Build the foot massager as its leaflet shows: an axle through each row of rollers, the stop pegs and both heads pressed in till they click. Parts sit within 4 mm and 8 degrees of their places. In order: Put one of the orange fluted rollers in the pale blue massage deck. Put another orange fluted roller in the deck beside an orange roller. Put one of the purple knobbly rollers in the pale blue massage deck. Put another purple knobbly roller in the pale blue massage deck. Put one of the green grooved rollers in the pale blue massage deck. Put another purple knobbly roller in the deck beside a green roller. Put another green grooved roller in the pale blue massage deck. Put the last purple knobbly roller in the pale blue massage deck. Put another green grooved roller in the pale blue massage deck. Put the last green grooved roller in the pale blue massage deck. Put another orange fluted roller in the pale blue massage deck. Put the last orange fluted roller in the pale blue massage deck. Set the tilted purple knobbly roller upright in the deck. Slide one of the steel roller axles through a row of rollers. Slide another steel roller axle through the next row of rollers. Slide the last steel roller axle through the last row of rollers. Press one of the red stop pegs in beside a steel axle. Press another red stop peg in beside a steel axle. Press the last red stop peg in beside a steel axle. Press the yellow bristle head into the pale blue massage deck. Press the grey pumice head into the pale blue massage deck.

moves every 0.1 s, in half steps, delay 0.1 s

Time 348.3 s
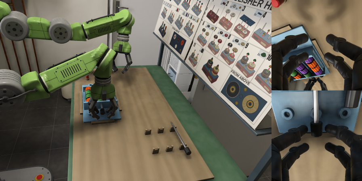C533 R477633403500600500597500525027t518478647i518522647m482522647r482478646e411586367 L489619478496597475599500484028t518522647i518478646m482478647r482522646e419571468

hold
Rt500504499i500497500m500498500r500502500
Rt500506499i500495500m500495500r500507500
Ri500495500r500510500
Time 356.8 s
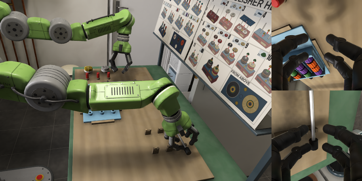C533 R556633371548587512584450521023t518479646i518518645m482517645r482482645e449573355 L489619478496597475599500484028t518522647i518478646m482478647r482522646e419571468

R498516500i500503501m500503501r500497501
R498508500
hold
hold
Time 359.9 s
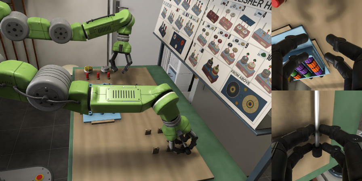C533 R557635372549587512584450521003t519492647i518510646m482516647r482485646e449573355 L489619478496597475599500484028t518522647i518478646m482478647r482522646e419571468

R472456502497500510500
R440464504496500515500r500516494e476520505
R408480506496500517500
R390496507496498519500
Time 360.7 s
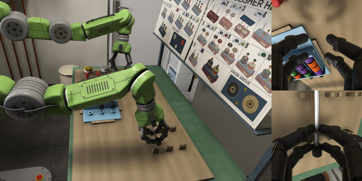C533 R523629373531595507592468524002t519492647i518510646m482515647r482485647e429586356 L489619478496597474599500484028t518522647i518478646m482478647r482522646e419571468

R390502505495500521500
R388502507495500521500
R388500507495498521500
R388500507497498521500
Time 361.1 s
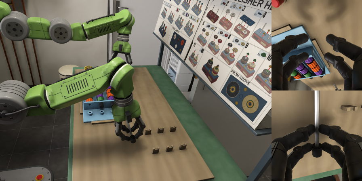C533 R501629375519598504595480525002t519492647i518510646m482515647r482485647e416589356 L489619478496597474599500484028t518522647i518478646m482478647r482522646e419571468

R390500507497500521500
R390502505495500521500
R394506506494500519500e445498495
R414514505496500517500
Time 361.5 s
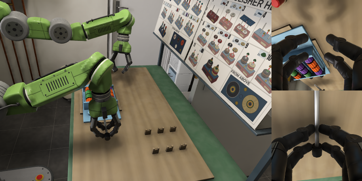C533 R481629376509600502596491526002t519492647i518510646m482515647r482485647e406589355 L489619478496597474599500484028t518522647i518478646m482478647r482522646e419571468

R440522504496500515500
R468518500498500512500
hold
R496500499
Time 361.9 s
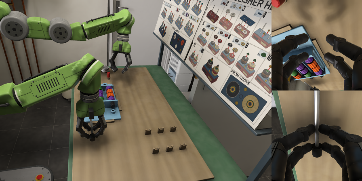C533 R471632376501600499597500526002t519492647i518510646m482515647r482485647e399589355 L488619478496597475599500484028t518522647i518478646m482478647r482522646e419571468

hold
hold
hold
hold
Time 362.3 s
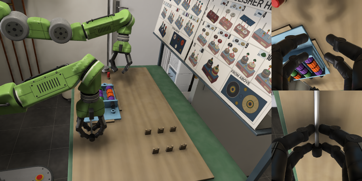C533 R471632376500600500597500526002t519492647i518510646m482515647r482485647e399589355 L489619478496597475599500484028t518522647i518478646m482478647r482522646e419571468

R500500500
hold
R500500500
hold
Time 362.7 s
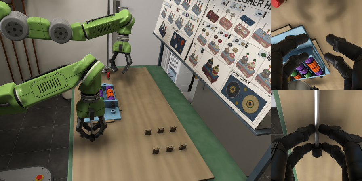C533 R471633376500600500597500526002t519492647i518510646m482515647r482485647e399589355 L489619478496597475599500484028t518522647i518478646m482478647r482522646e419571468

hold
hold
R495502509 L487500506504494501500
R493506521502498500500 L476504515508486501500
R488504534 L465508523512480500500
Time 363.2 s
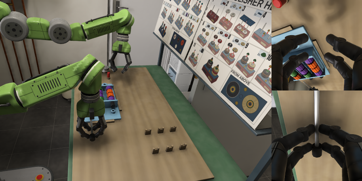C533 R471633378500600500597500526002t519492647i518510646m482515647r482485647e399589355 L487620479496597476599501487028t518522647i518478646m482478647r482522646e419571468

R487500538 L459508526516476500500
R488498534 L455508528518474502500
R491498525 L456510530518472502500
R494498519 L458510530516472502500e467518492
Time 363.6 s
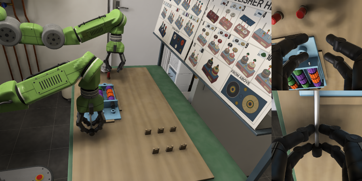C533 R469634385500600500596500527002t519492647i518510646m482515647r482485647e399589357 L479622486500599488600501507028t518522647i518478646m482478647r482522646e409579466

R494498517e503506506 L461512525516474502500
R494498517e503506506 L472514518514478502500
R492502517 L481518511512484502500
R495496521 L493508505508490501500
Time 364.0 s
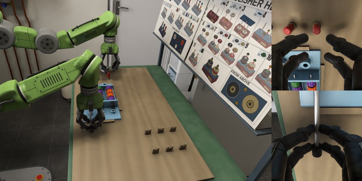C533 R468634389500600500596500527002t519492647i518510646m482515647r482485647e399589358 L473625491500600497598500522028t518522647i518478646m482478647r482522646e404583464

R491500525
R490498532
R489498536
R487496542
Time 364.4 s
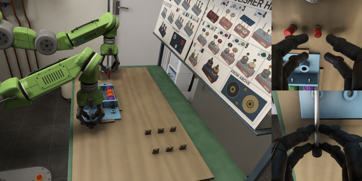C533 R466634394500600500596500527002t519492647i518510646m482515647r482485646e399589359 L473626491500600500597500525028t518522647i518478646m482478647r482522646e403585464

R486498544
R486498546
R486498546
R487498542
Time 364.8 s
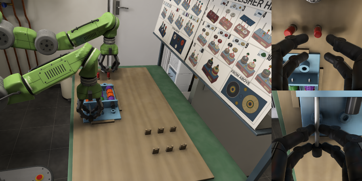C533 R464634404500600500596500527002t519492647i518510646m482515647r482485646e400587363 L473626491500600500597500525028t518522647i518478646m482478647r482522646e403584464

R489498536
R491498525
R492498517
R495498509
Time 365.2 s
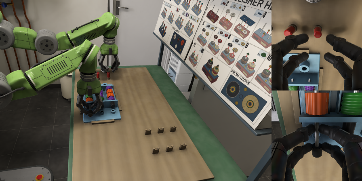C533 R462634411500600500596500527002t519492647i518510646m482515647r482485646e401586366 L473626491500600500597500525028t518522647i518478646m482478647r482522646e403584464

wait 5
R500498498
hold
R499498496 L499498496
hold
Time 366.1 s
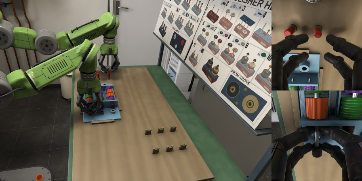C533 R462634412500600500596500527002t519492647i518510646m482515647r482485646e401586366 L473626491500600500597500525028t518522647i518478646m482478647r482522646e403584464

hold
hold
Rt500508497i500488494m500488495r500512495
Rt500503499i500496499m500496499r500504499
Rt500499500i500501500m500501500r500499500
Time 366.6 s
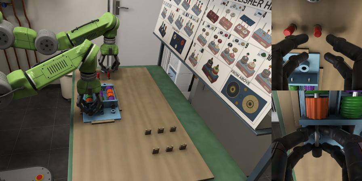C533 R462634411500600500596500527003t519491647i518510646m482515647r482485646e401586366 L473626491500600500597500525028t518522647i518478646m482478647r482522646e404584464

Rt500499500i500501500m500501500r500499500
Rt500498500i500502500m500502500r500498500
Rt500498500i500502500m500502500r500498500
Rt500493500i500506500m500505500r500495500
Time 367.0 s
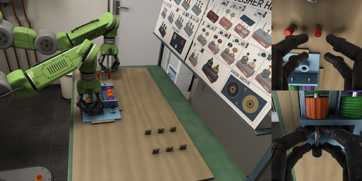C533 R462634411500600500596500527007t519489647i518512647m482518647r482482647e401586366 L473626491500600500597500525028t518522647i518478646m482478647r482522646e404584464

Rt500489500i500509500m500507500r500492500
Rm500504500r500494500
Rm500501500r500498500
Rm500499499r500502499
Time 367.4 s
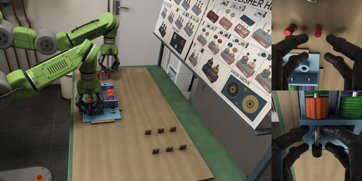C533 R462634411500600500596500527024t519479647i518520647m482523647r482476647e401586366 L473626491500600500597500525028t518522647i518478646m482478647r482522646e404584464

Rt500500499
Rr500502500
R502498488500502500500
R505498475500504500500
R509498458 L498498498
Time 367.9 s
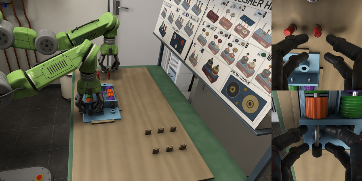C533 R462634411500600500597500526027t519478646i518522647m482522646r482478647e401586366 L473626491500600500597500525028t518522647i518478646m482478647r482522646e404584464

R509498450
R510498452
R507498465
R504498481
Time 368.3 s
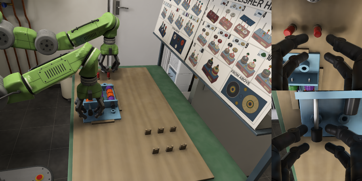C533 R465633401500600501597500525027t519478646i518522647m482522646r482478647e400587362 L473626491500600500597500525028t518522647i518478646m482478647r482522646e404584464

hold
hold
Rt500502500i500496500m500498500r500503500
R498500498t500508500i500494500m500492500r500505500
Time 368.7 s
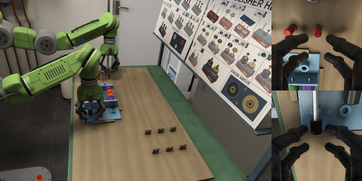C533 R465633400500600500597500525027t519478646i518522647m482522646r482478647e400587361 L473626491500600500597500525028t518522647i518478646m482478647r482522646e404584464

Rt500504500m500494500r500505500
Rt500504500i500494499m500495500r500505500
Rt500499500i500499499m500495500r500505500
Rt500504499i500494498m500496499r500504499
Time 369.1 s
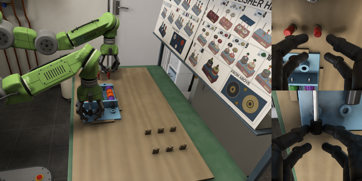C533 R465633400500600500597500525018t519483647i518517647m482516646r482484647e400587361 L473626491500600500597500525028t518522647i518478646m482478647r482522646e404584464

Rt500509497i500488496m500490496r500510496
Rt500514495i500482493m500485493r500515493
Ri500482493
Rt500514495i500481493m500490496r500510496
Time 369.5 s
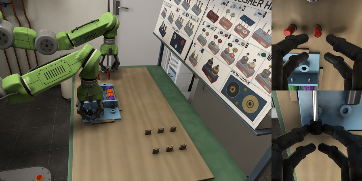C533 R465633400500600500597500525015t519484646i518515646m482506643r482494643e400587361 L473626491500600500597500525028t518522647i518478646m482478647r482522646e404584464

Ri500481492
R497500504e503506504
R495500511
R492500519
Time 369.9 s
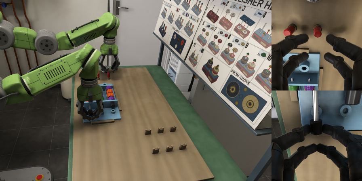C533 R465634401500600500597500525014t519485647i518515647m482506643r482494643e400588362 L473626491500600500597500525028t518522647i518478646m482478647r482522646e404585464

R491498525
R490500528
R492500527
R493500523
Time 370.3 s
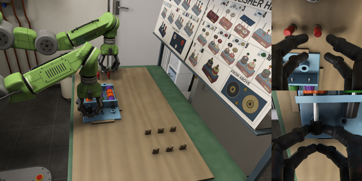C533 R464633405500600500597500525014t519485647i518515647m482506643r482494643e401587363 L473626491500600500597500525028t518522647i518478646m482478647r482522646e404585464

R493500521
R492500515
R494500513
R495500511
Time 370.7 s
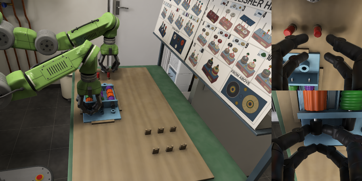C533 R463634410500600500597500525014t519485647i518515647m482506643r482494643e401586365 L473626491500600500597500525028t518522647i518478646m482478647r482522646e404585464

R497500506
R497500504
hold
hold
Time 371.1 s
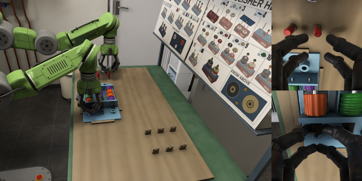C533 R462634411500600500597500525014t518485647i518515647m482506643r482494643e401586366 L473626491500600500597500525028t518522647i518478646m482478647r482522646e404585464

hold
R498498500
hold
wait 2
R496500503t500512495i500484494m500493497r500507497 L498508498
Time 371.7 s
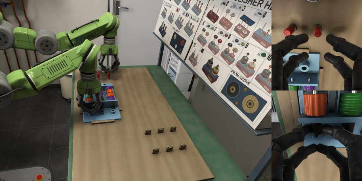C533 R462633411500600500597500525014t518485647i518515647m482506643r482494643e401586366 L473626491500600500597500525028t518522647i518478646m482478647r482522646e404585464

R497500504t500505498i500493498m500497499r500503499 L500516498
Rt500499500i500501500m500501500r500499500 L500526498
Rm500501500r500499500 L500528500
R498498502t500498500i500501500m500502500r500498500 L498532500
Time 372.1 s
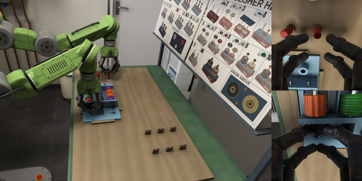C533 R462634411500600500597500525018t518483647i518517647m482507644r482492644e401586366 L473631491500600500597500525028t518522647i518478646m482478647r482522646e403587463

R498492500500502498500t500498500i500502500m500502500r500498500 L498528500t500497500i500502500m500503500r500497500
R498470498504506499500t500496500i500504500m500505500r500495500 L498518498t500495500i500504500m500505500r500495500
R501450492506510499500t500494500i500506500m500511502r500489502 L498510498t500495500i500504500m500505500
R514436470512516500500t500496499m500512502r500488502 Lt500495500i500504500m500505500r500495500
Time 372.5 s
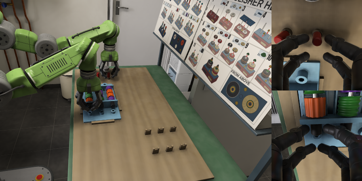C533 R462628411500600502598499521025t518479647i518520647m482512644r482488644e401584366 L473635491500600500597500525021t518518647i518481646m482481647r482518647e403589463

R529440446514520500500t500500499i500501499m500508502r500492502e509480477 Lt500495500i500504500m500505500r500495500
R543454426514522500500t500496500i500505500m500510502r500491502e512492470 Lt500495500i500504500m500505500r500495500
R551470414514522500500t500493500i500508500m500511501r500490501 Lt500495500i500505500m500505500r500495500
R555478410514522500500 Lt500499500i500500501m500505500r500495500
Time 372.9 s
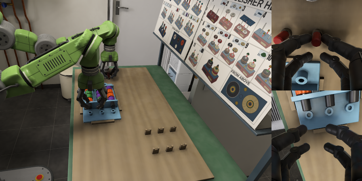C533 R469619401501599511600498508032t518476646i518524647m482522646r482478647e402581361 L473635491500600500597500525014t518514647i518484647m482486647r482513647e403590463

R553478410512520500500t500496500r500494500 Li500499500m500505500r500495500
R551480412512520498500 Lt500501499i500500499m500505500r500495500
R551478412512520498500 Lm500505500r500495500
R551480412514520498500 Lt500498499i500503499m500502499r500499499
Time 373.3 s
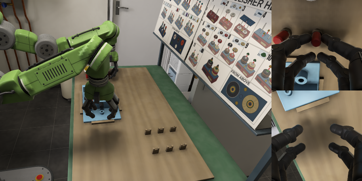C533 R480615383504598521600498494044t518470646i518530647m482530646r482470647e406579355 L473635491500600500597500525014t518514647i518484647m482492647r482508647e403590463

R553478410512520498500 Lt500493498i500509497m500507496r500493496
R551480412512520498500 Lt500488496i500516494m500513493r500487493
R548482419512518498500 Lt500491497i500514495m500511495r500489495
R534494439510516499500 Lt500491497
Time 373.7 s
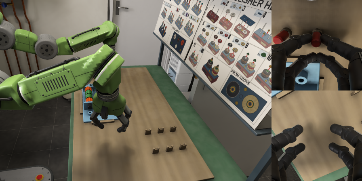C533 R493611363507595530598499478044t518470646i518530647m482530646r482470647e414575347 L473635491500600500597500525010t518512646i518486646m482494645r482506645e403590463

R521502461508512499500 Lm500511495r500489495
R508506481 Lt500491496i500514495
Lt500490496
Li500515494m500512494r500488494
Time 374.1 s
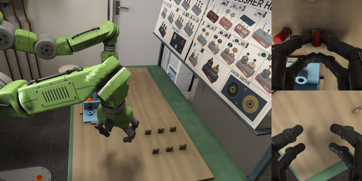C533 R496612358509594533596500473044t518470646i518530647m482530646r482470647e416575344 L473635491500600500597500525010t518512646i518486646m482494645r482506645e403590463

hold
L498500498
Lt500490495i500516493m500513494r500487494
Lt500489495
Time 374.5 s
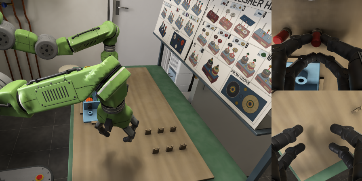C533 R496612358509594533596500473044t518470646i518530647m482530646r482470647e416575344 L473635491500600500597500525010t518512646i518486646m482494645r482505645e403590463

R496498503 Lm500513493
Lm500514493r500486493
Li500517493
Lt500488495
